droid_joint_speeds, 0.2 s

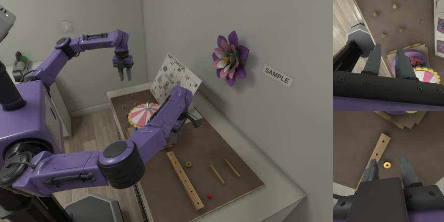R joints 111 36 69 81 -37 -103 -53, 573 -191 151, -3 4 -100, 81 58 0, 46. L joints 117 51 83 98 -26 -127 -30, 492 229 253, 0 0 -100, 84 -55 0, 30. Torso joints 741. Camera 280 -686 755, 35 70 -63, 89 -45 -1

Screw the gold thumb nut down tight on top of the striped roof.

[-0.53, 0.18, 0.20, -0.12, -0.59, 0.18, -1.79, 0.52, 0.00, -0.01, 0.00, 0.00, 0.00, 0.00, 0.00, 0.68, 0.002]
